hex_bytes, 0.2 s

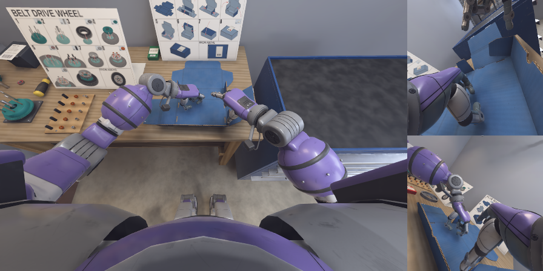R 64 408 295, -32 85 42, -52 -53 67, 69, tips 15 -10 124, 15 103 124, 6 43 74, -10 41 66. L -43 517 384, 14 99 7, -89 16 -43, 13, tips 19 -27 107, 18 -66 108, 6 -44 74, -10 -40 66. Base. Head 0 66. Camera 534, 0 91 41, 100 0 0

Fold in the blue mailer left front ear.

7B08C189E9348716E856C80280C80880A7DD80D8008008008008008008568D068B8257A466BD467F07F97F18007EE800800800800800800800800800800800800
